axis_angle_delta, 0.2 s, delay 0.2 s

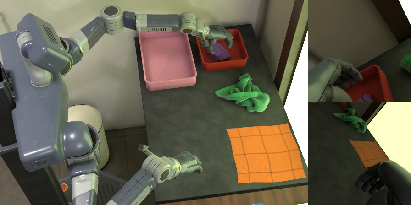R 393 -279 122, 8 4 -100, 92 38 9, 44, tips 15 17 124, 21 76 126, 4 76 126, -13 77 121, -28 79 109. L 767 222 126, 20 2 -98, -98 3 -20, 61, tips 15 -9 124, 21 -85 125, 4 -84 126, -13 -85 122, -28 -87 109. Base. Camera 110 -959 1429, 17 60 -78, 94 -33 -5

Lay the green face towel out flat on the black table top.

right position: 0.0 0.0 0.0; thumb: 0.0 0.0 0.0; middle: 0.0 0.0 0.0; ring: 0.0 0.0 0.0; little: 0.0 -0.1 0.0
left position: -3.3 -6.7 -0.3; rotation: 0.01 0.23 -0.97 16.7; gripper: 6.1; thumb: 0.0 0.0 0.0; middle: 0.0 0.0 0.0; ring: 0.0 0.0 0.0; little: 0.0 0.0 0.0
base: 0.0 0.0 0.0
